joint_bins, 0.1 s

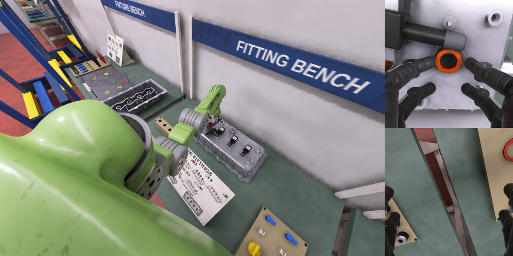R joints 78 -53 95 69 125 142 -18, 147 -494 168, 0 0 -100, 42 91 0, 126, tips 18 -74 147, 18 74 147, -18 74 147, -18 -74 147. L joints 10 38 35 13 33 -105 -74, 649 302 96, 0 0 -100, 12 99 0, 33, tips 18 25 147, 18 -24 147, -18 -24 146, -18 24 147. Torso joints 839. Base. Head 38 53. Camera 92 46 803, 47 37 -80, 61 -79 0

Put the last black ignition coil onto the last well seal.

128 128 128 128 128 128 128 255 128 128 128 128 128 128 128 128 128 128 128 128 128 128 128 128 128 128 128 90 128 128 128 128 128 128 128 128 128 128 128 128 128 128 128 128 128 128
